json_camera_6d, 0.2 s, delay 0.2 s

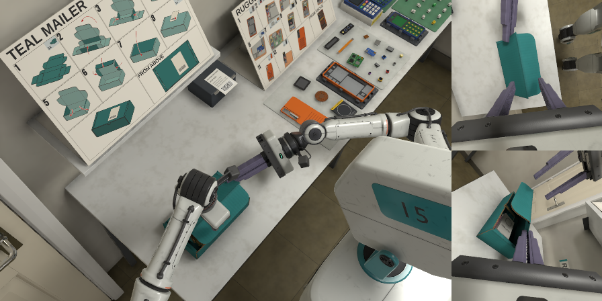R 14 81 1288, -86 51 6, -47 -73 -50, 3. L -49 163 1162, 2 35 94, 72 65 -25, 60. Base. Camera 2100, 0 -48 -88
{"right": {"position": [0.014, 0.081, 1.288], "rotation": [0.208, 0.460, -0.863, -0.467, -0.729, -0.501], "gripper": 0.003}, "left": {"position": [-0.049, 0.163, 1.162], "rotation": [0.699, -0.675, 0.237, 0.715, 0.651, -0.254], "gripper": 0.060}, "base": [0.000, 0.000, 0.000]}

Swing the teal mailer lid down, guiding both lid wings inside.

{"right": {"position": [0.014, 0.081, 1.289], "rotation": [0.207, 0.458, -0.865, -0.465, -0.732, -0.499], "gripper": 0.000}, "left": {"position": [-0.040, 0.162, 1.182], "rotation": [0.659, -0.662, 0.357, 0.752, 0.576, -0.320], "gripper": 0.060}, "base": [0.000, 0.000, 0.000]}
